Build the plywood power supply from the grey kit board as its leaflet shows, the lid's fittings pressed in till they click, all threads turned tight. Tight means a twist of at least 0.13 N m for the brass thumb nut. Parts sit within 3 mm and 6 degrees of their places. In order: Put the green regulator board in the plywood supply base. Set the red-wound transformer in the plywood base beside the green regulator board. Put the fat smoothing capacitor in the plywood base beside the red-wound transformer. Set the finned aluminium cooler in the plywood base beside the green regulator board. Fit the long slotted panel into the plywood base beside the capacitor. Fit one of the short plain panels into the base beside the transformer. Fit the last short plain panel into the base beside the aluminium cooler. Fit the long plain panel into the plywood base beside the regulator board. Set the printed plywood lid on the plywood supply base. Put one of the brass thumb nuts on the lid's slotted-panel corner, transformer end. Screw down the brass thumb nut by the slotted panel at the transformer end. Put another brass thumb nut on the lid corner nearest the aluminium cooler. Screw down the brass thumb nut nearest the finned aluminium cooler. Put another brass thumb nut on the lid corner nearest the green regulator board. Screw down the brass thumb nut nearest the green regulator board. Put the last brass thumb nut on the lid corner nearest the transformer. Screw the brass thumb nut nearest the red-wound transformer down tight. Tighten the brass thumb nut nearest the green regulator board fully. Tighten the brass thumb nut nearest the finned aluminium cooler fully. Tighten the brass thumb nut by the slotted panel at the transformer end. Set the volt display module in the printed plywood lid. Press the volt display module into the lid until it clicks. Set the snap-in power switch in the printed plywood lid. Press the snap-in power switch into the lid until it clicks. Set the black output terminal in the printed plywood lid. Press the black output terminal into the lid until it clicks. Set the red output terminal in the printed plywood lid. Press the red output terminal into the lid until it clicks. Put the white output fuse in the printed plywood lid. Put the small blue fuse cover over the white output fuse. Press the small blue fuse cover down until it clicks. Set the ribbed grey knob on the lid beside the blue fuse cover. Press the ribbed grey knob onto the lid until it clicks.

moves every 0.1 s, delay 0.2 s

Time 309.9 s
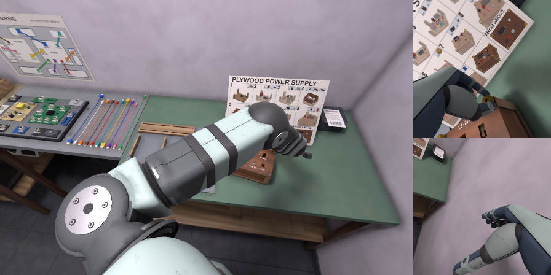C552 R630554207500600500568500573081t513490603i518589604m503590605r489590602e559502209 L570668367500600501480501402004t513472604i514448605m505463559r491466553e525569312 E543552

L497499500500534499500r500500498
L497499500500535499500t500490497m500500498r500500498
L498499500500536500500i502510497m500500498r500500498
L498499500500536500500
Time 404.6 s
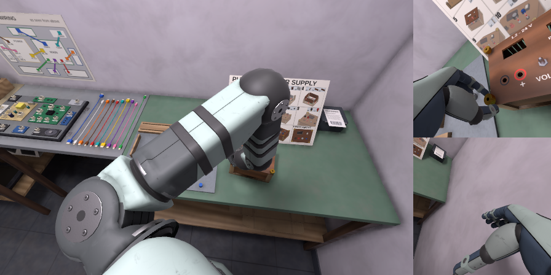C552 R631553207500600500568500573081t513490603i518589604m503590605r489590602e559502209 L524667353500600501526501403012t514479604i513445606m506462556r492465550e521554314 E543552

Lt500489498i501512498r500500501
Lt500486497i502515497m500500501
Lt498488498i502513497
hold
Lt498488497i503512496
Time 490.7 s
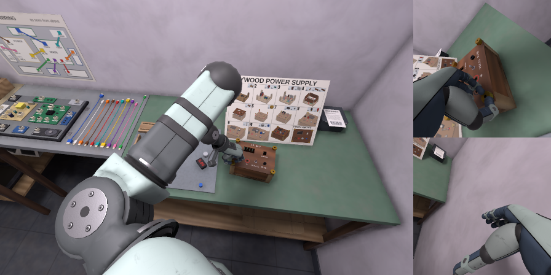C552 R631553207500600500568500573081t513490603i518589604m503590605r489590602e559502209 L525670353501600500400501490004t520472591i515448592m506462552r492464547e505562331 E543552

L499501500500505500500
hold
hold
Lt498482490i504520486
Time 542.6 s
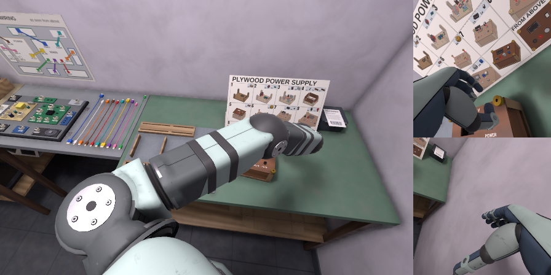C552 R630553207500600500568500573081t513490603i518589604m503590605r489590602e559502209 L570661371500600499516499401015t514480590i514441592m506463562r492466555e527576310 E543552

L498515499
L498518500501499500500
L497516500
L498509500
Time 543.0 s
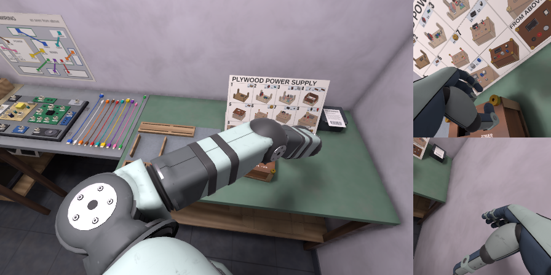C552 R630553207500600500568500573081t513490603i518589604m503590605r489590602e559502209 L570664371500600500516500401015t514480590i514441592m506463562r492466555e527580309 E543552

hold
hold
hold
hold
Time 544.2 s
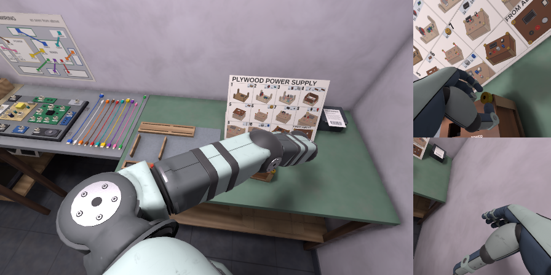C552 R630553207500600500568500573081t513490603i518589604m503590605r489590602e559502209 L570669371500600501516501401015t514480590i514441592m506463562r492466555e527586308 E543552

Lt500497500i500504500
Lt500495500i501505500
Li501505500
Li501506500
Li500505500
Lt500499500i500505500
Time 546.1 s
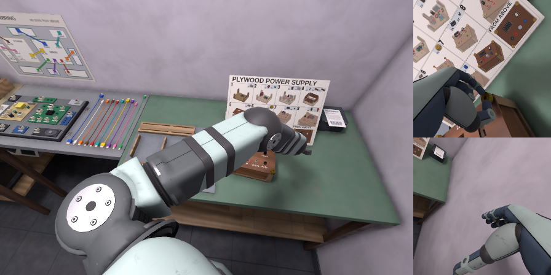C552 R630553207500600500568500573081t513490603i518589604m503590605r489590602e559502209 L570669371500600501485501401005t514474591i515449592m506463555r492466550e524574314 E543552

L499499500500518500500
L499499500500518500500
L499499500500517500500
L499500500500517500500r500499499
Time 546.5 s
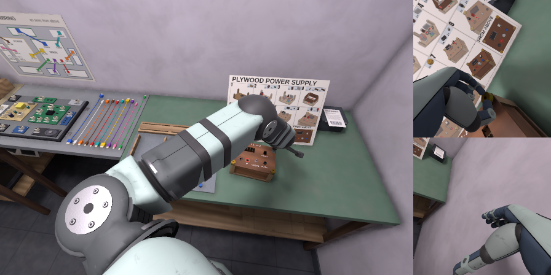C552 R630553207500600500568500573081t513490603i518589604m503590605r489590602e559502209 L570669371500600501460501408005t514474591i515449592m506462553r492465548e521570317 E543552

L499500500500517499500
L499500500500517499500
L499500500500518500500
L499500499500515500500
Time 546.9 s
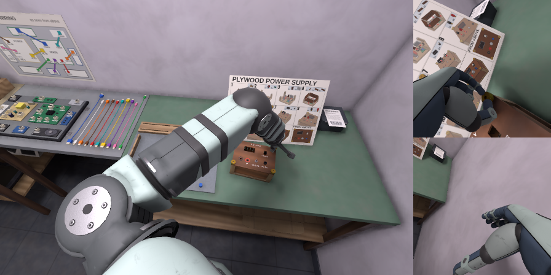C552 R631553207500600500568500573081t513490603i518589604m503590605r489590602e559502209 L570669371500600501439501421006t516474591i515449593m506462552r492464547e518568321 E543552

L499500499500510500500
L499500499499507500500
L499499499499506500500
L499500499500506499500
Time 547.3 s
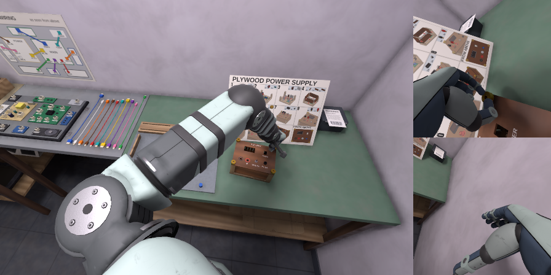C552 R631553207500600500568500573081t513490603i518589604m503590605r489590602e559502209 L570669371500600501424501435006t517474591i515449593m506462552r492464547e516568323 E543552

L499500499500506499500
L499499499500509500500
L500500499500513500500
L500500499500516500500
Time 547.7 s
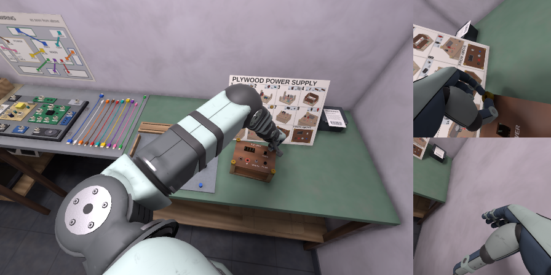C552 R631553207500600500568500573081t513490603i518589604m503590605r489590602e559502209 L570669371501600501418501442006t518474591i515449593m506462552r492464547e515569324 E543552

L499499499500517500500
L499499499500514500500
Lt498478485i505522482
hold
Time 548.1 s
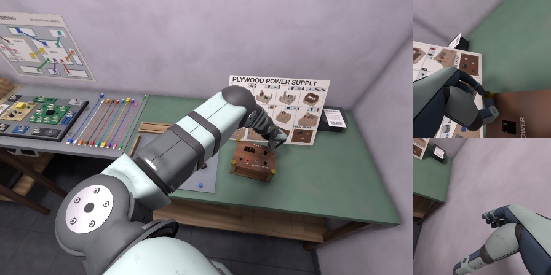C552 R631553207500600500568500573081t513490603i518589604m503590605r489590602e559502209 L570669371501600501408501461006t519474591i515449593m506462552r492464547e513572326 E543552

hold
Lt498488494i503513493
Lt501500500i500501500
Lt500501500i499500500
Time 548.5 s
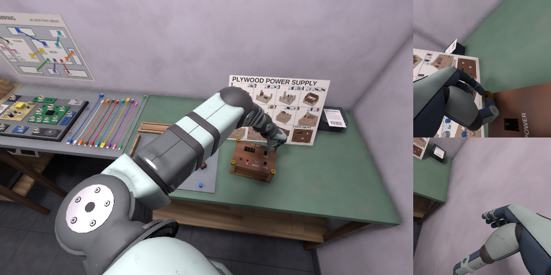C552 R630553207500600500568500573081t513490603i518589604m503590605r489590602e559502208 L570669371500600501406501466006t519474591i515449593m506462552r492464547e512573327 E543552

Li496499500
Lt501501500i499499500
Lt500502500i499498500
Lt500505500i499494499m500500501
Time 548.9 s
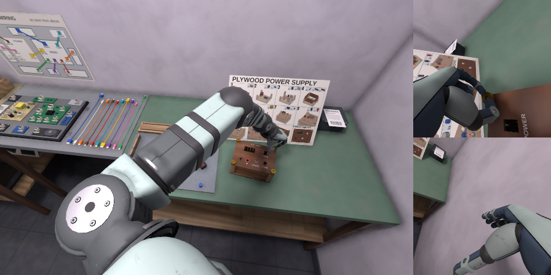C552 R630553207500600500568500573081t513490603i518589604m503590605r489590602e559502209 L570669371501600500406501467007t519475591i515448593m506462552r492464547e512573327 E543552

Lt497506500i498491498m500501504r500501504
Lt496504500i499494499m500501505r500502505
Li499498500m500500505r500502506
Lt497500500i500501500m500500505r500501505
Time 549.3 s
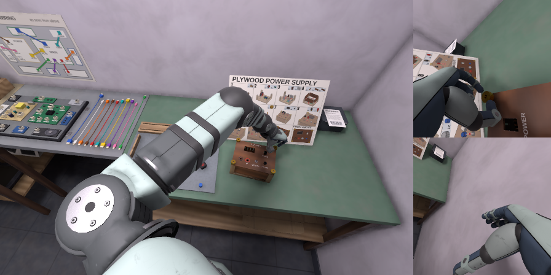C552 R631553207500600500568500573081t513490603i518589604m503590605r489590602e559502209 L570669371500600500406501466015t518479591i514441592m506463554r492465549e512573327 E543552

Lm500500505
hold
hold
hold
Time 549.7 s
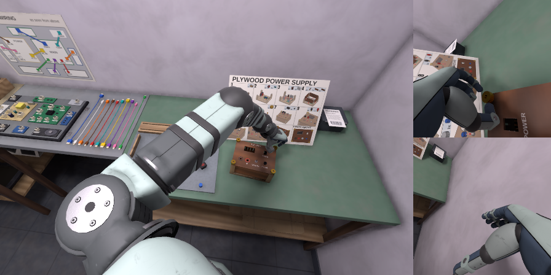C552 R631553207500600500568500573081t513490603i518589604m503590605r489590602e559502209 L570669371500600501406501466015t514480591i514441592m506463561r492466555e512573327 E543552

hold
L500500499
L501500499
hold
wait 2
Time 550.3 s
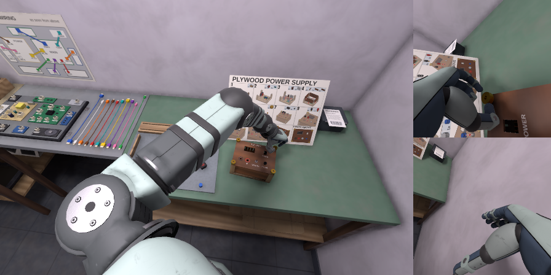C552 R631553207500600500568500573081t513490603i518589604m503590605r489590602e559502209 L570669371500600501406501466015t514480591i514441592m506463562r492466555e512573327 E543552

L498499499500495500500
L498499499500488500500
L499499498500474500500
L499499498500464500500
L499499498500469500500
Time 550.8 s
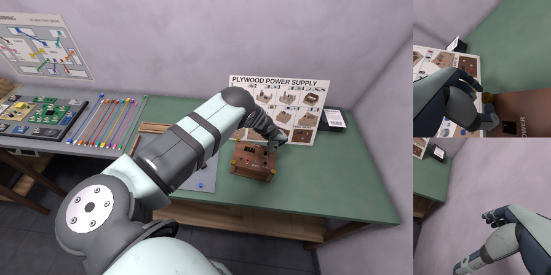C552 R631553207500600500568500573081t513490603i518589604m503590605r489590602e559502208 L570670371500600500409501459015t514480591i514441592m506463562r492466555e513572326 E543552

L499499499500481500500
L499500500500491500500
L498500500
hold
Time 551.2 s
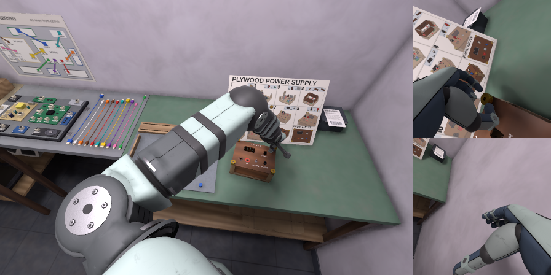C552 R630553207500600500568500573081t513490603i518589604m503590605r489590602e559502209 L570669371501600500433501426015t514480591i514441592m506463562r492466555e517569322 E543552

hold
hold
hold
Lt500497500i500504500
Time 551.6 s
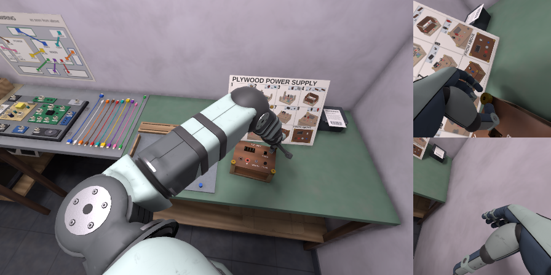C552 R631553207500600500568500573081t513490603i518589604m503590605r489590602e559502209 L570670371501600500435500424015t514480591i514441592m506463562r492466555e518568321 E543552

Lt500495500i500505500
hold
Li500505500
Lt500498500i500505500
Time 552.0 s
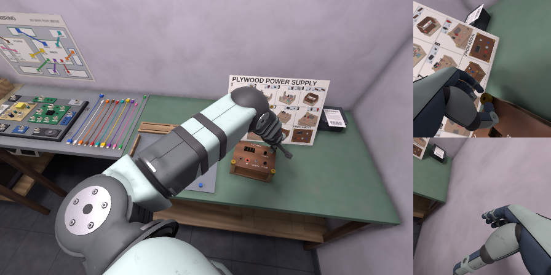C552 R631553207500600500568500573081t513490603i518589604m503590605r489590602e559502209 L570670371501600500435500424011t514477591i514445592m506463562r492466555e518568321 E543552

Lt500502500i501505500
Lt500504500i501505500
Lt501492496i502509495m500501499
Lt502481490i503516488m500500497r500500498
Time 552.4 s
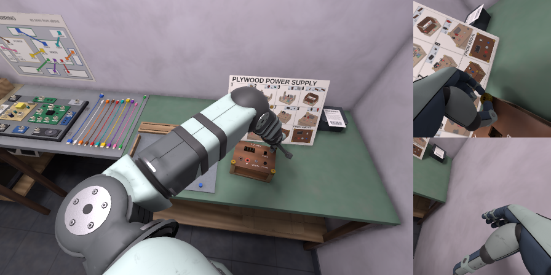C552 R631553207500600500568500573081t513490603i518589604m503590605r489590602e559502209 L570670371501600500435501424008t514476591i515449592m506463562r492466555e518569321 E543552

Lt503474485i505521482
Lt503476486m500500497r500500497
Lt503475485i505524481m500500497
L499500499500502500500t503475484r500500498
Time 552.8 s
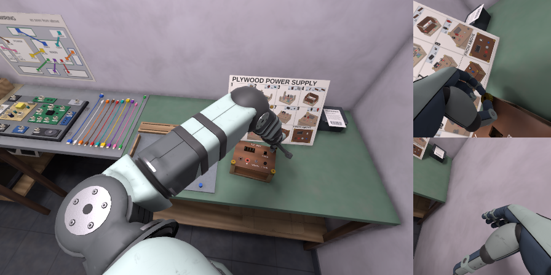C552 R630553207500600500568500573081t513490603i518589604m503590605r489590602e559502209 L570669371501600500435500424005t515475590i516450592m506463559r492466553e518568321 E543552

L499500500500507500500i506524480m500500497r500500498
L499500500500511500500i506524479r500500498
L499500500500512500500
L499500500500512500500m500500498r500500498
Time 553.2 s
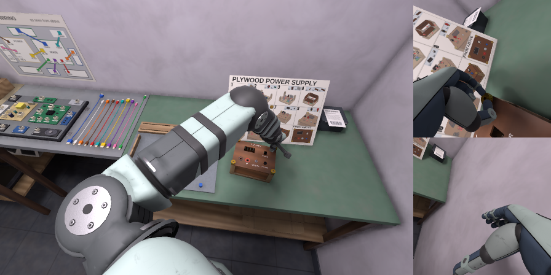C552 R631553207500600500568500573081t513490603i518589604m503590605r489590602e559502209 L570669371500600500430500429005t515474591i515450593m506463556r492466551e517568322 E543552

L499500499500512500500
L499500499500512499500
L499500500500512499500m500499499r500499499
L500500499500511500500
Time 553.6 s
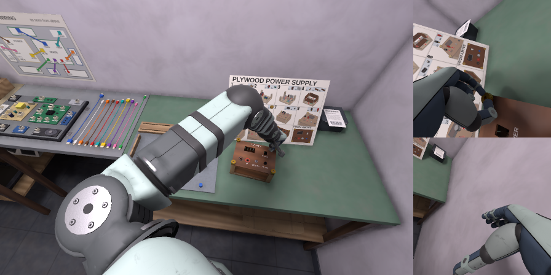C552 R631553207500600500568500573081t513490603i518589604m503590605r489590602e559502209 L570669371500600500419500442005t516474591i515450593m506463554r492466549e516569323 E543552

L499500499500508500500
L499500499500505500500
L499500499500504499500r500499499
L499500499500504499500
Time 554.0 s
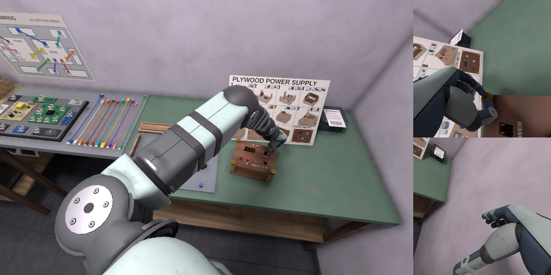C552 R631553207500600500568500573081t513490603i518589604m503590605r489590602e559502209 L570669371500600500412500453005t517474591i515450593m506462553r492465548e514571325 E543552

L499500499500505500500
L499500499500505500500
L499500500500504500500
L499500499500504500500
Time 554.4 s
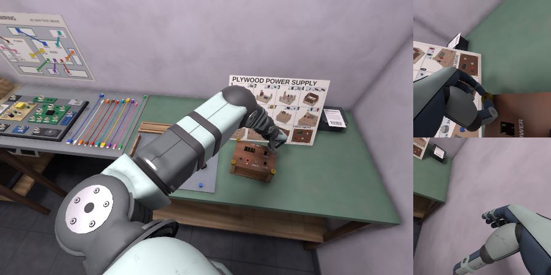C552 R631553207500600500568500573081t513490603i518589604m503590605r489590602e559502209 L570669371500600500409500458005t517474591i515450593m506462553r492464547e513571326 E543552

L499500499500505499500
L499500499500505499500
L499500499500505500500
L499500499500504500500
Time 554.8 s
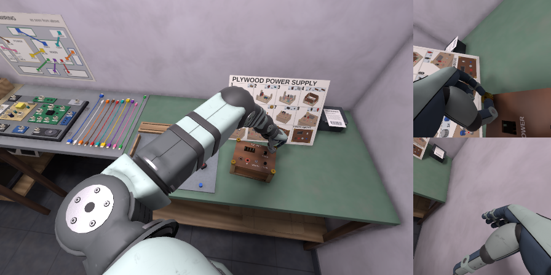C552 R631553207500600500568500573081t513490603i518589604m503590605r489590602e559502209 L570669371500600500407500463005t517474591i515450593m506462553r492464547e513572326 E543552

L499500499500504499500
L499500499500505499500
L499500499500505500500
L499500499500504500500t498476483i506525478r500499500
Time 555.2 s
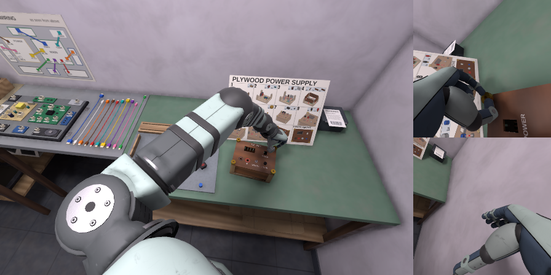C552 R631553207500600500568500573081t513490603i518589604m503590605r489590602e559502209 L570669371500600500405500468005t518474591i515450593m506462553r492464547e512574327 E543552

L499500499500504500500
L499500499500505500500
L499500499500505499500
L499500500500505499500
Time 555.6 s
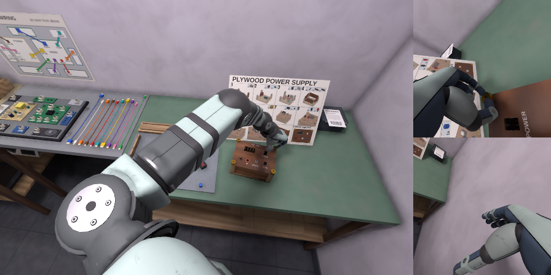C552 R631553207500600500568500573081t513490603i518589604m503590605r489590602e559502209 L570669371500600500403500474005t517474591i515449593m506462553r492464547e511575328 E543552

L499500500500505500500
L499499499500498500500
hold
hold
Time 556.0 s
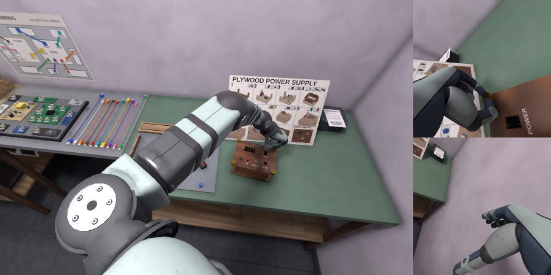C552 R631553207500600500568500573081t513490603i518589604m503590605r489590602e559502209 L570669371500600499402500479005t517474591i515449593m506462553r492464547e510577328 E543552

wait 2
Lt498487493i503515491
Lt500501500i500501500
Li500499500
Lt500501500
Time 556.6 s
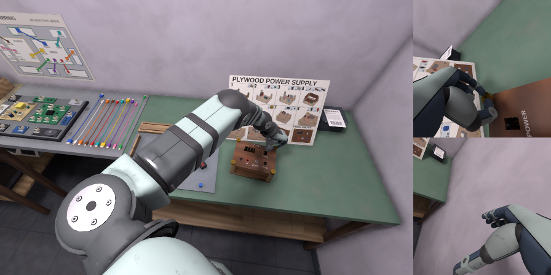C552 R631553207500600500568500573081t513490603i518589604m503590605r489590602e559502209 L570669371500600499403500476005t517474591i515450593m506462553r492464547e511575328 E543552

Lt500501500i500498500
Lt500501500
Lt499505499i499494499
Lt498507500i499493499m500501504r500501504
Lt498504500m500502506r500503505
Lm500501506r500502506
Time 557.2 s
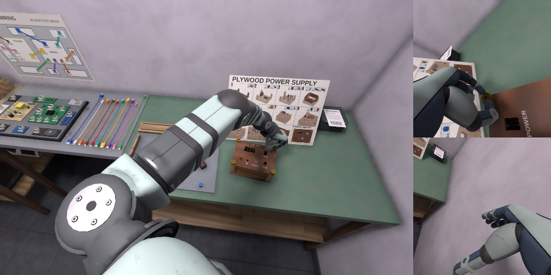C552 R630553207500600500568500573081t513490603i518589604m503590605r489590602e559502209 L570669370500600499403500476009t517476591i515447593m506462553r492464547e511576328 E543552

Lm500500505r500501504
Li500500499m500500504r500500503
Lr500500502
Lt499499500
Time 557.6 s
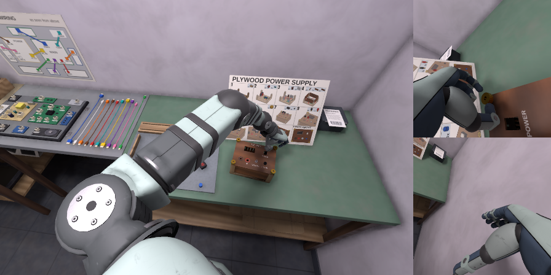C552 R630553207500600500568500573081t513490603i518589604m503590605r489590602e559502209 L570669371500600500403500476016t515480591i514441592m506464559r492466553e511576328 E543552

Lr500500501
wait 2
L499498500
L498495500
L497487500500499500500
L494480500500496500500
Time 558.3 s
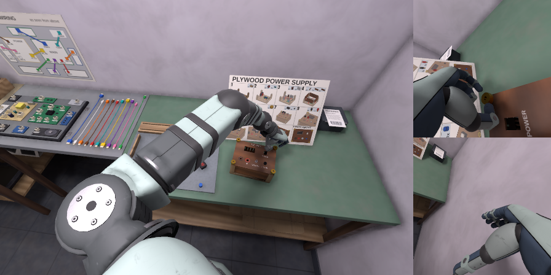C552 R630553207500600500568500573081t513490603i518589604m503590605r489590602e559502209 L570669371500600500403500476015t514480591i514441591m506464562r492466555e511576328 E543552

L487482502500488500500
L478488504500480500500
L473494505500475500500
L471497507501472501500
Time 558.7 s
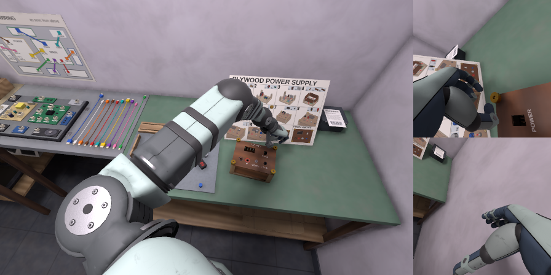C552 R630553207500600500568500573081t513490603i518589604m503590605r489590602e559502208 L568663371500600499405500468015t514480591i514441591m506464562r492466555e511567327 E543552

L468499508501469501500
L467498508500468500500
L467498508500469500500
L468498508500470501500
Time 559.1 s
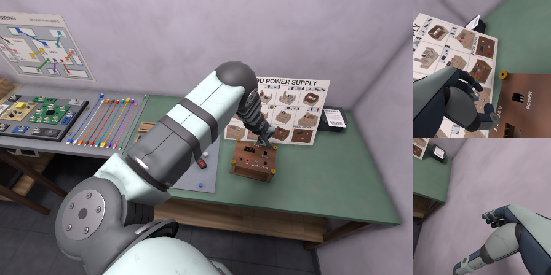C552 R631553207500600500568500573081t513490603i518589604m503590605r489590602e559502209 L556661374500600500425500433015t514480591i514441591m506464562r492466555e511557326 E543552

L469499507500471501500
L470498507500471500500
L471498507501471500500
L473498507501473501500
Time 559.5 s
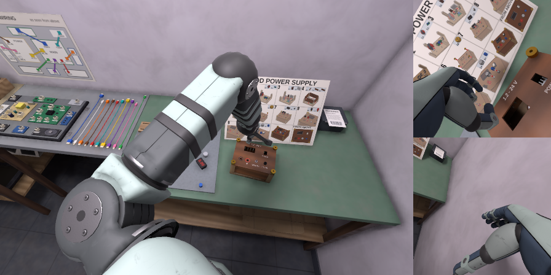C552 R631553207500600500568500573081t513490603i518589604m503590605r489590602e559502209 L543661377500600500461500408015t514480591i514441591m506464562r492466555e510553325 E543552

L481499505500482501500
L490500502500491500500
hold
hold
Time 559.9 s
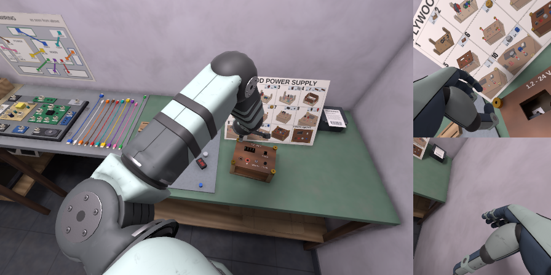C552 R631553207500600500568500573081t513490603i518589604m503590605r489590602e559502209 L533660380500600500496500400015t514480591i514441591m506464562r492466555e509553325 E543552

L499499500
hold
L499500500
L499504500
L499509499
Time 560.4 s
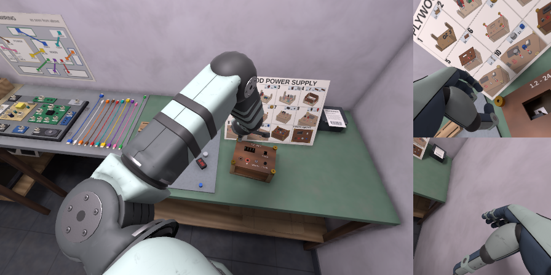C552 R631553207500600500568500573081t513490603i518589604m503590605r489590602e559502209 L532661380500600500499500400015t514480591i514441591m506464562r492466555e509553325 E543552

L499515499
L500519500
L500516500499499500500
L499510499
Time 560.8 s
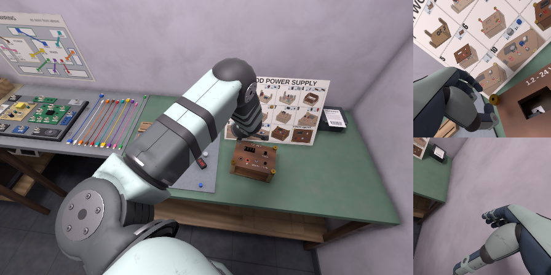C552 R631553207500600500568500573081t513490603i518589604m503590605r489590602e559502209 L532666380500600500499500400015t514480591i514441591m506464562r492466555e510557326 E543552

L498504499500500500500
L499501500
hold
hold
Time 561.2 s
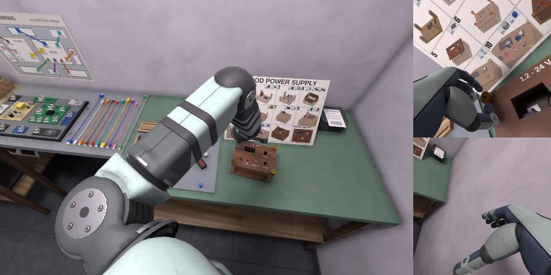C552 R631553207500600500568500573081t513490603i518589604m503590605r489590602e559502209 L532670380500600500499500400015t514480591i514441591m506464562r492466555e511561326 E543552

L499499499t500499499i500501500
Lt501496499i501505500
Lt501496500
Lt501496500i501505500
Li500505500
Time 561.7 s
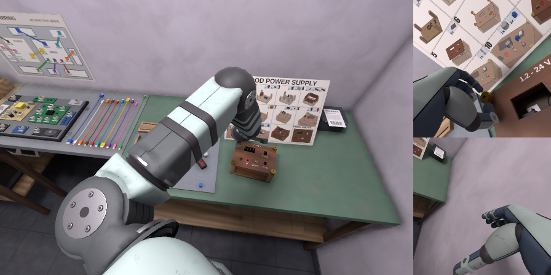C552 R631553207500600500568500573081t513490603i518589604m503590605r489590602e559502209 L532670380500600500499500400011t514478590i514444591m506464562r492466555e511561326 E543552

Li500504500
Lt500498500i499500500
Lt499502500i500501500
Lt501493497i502508496m500500499r500500499
Lt502485491i504517490m500500497r500500497
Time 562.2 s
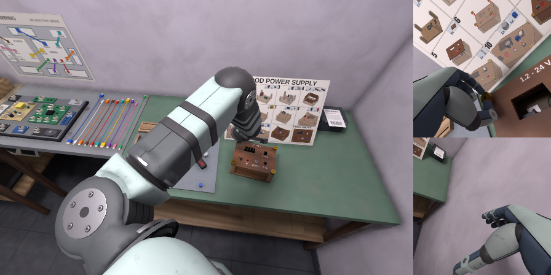C552 R631553207500600500568500573081t513490603i518589604m503590605r489590602e559502209 L532670380500600500499500400006t515475591i515447592m506464562r492466555e511561327 E543552

L499500500500501500500t503479487i505520485
L499500500500507500500t502480488m500500497
L499499500500513499500t502479487i505521485m500500497r500500498
L499500500500517499500r500500498
L499500500500518500500m500500497r500500498
